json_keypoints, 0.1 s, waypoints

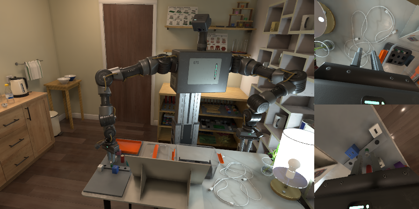R 238 -605 81, 0 0 -100, -72 -70 0, 24. L 448 158 233, 8 -5 -100, -23 -97 3, 26. Base. Camera 1248 -516 838, -92 18 -36, 18 98 3
{"right": {"points": [237.8, -605.4, 201.3, 253.4, -590.2, 81.3, 221.8, -620.8, 81.4]}, "left": {"points": [438.5, 163.8, 352.3, 443.0, 135.5, 233.5, 453.5, 180.4, 232.2]}, "base": [0.0, 0.0, 0.000]}

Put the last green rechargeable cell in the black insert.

{"right": {"points": [237.7, -605.5, 188.9, 253.4, -590.6, 68.8, 221.4, -620.8, 69.0]}, "left": {"points": [439.0, 164.1, 352.8, 442.9, 135.5, 234.1, 453.7, 180.3, 232.6]}, "base": [0.0, -0.1, 0.000]}
